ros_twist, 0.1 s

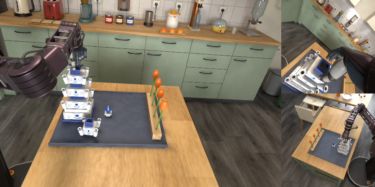R 381 -83 1133, 0 0 -100, 33 94 0, 52, tips 13 7 104, 20 72 105, 5 72 105, -9 34 55, -18 34 48. Base. Camera 294 -925 1534, 37 76 -54, 92 -38 9

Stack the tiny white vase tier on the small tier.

twist: {linear: {x: -0.082, y: -0.150, z: 0.030}, angular: {x: -0.01, y: -0.01, z: -0.08}}
gripper: {position: 0.042}
thumb: {thumb_x: 0.000, thumb_y: -0.051, thumb_z: 0.000}
index: {index_x: 0.000, index_y: 0.016, index_z: 0.000}
middle: {middle_x: 0.000, middle_y: 0.018, middle_z: 0.000}
ring: {ring_x: 0.002, ring_y: -0.002, ring_z: 0.012}
little: {little_x: 0.000, little_y: 0.000, little_z: 0.000}
cmd_vel: {linear: {x: 0.000, y: 0.000}, angular: {z: 0.00}}
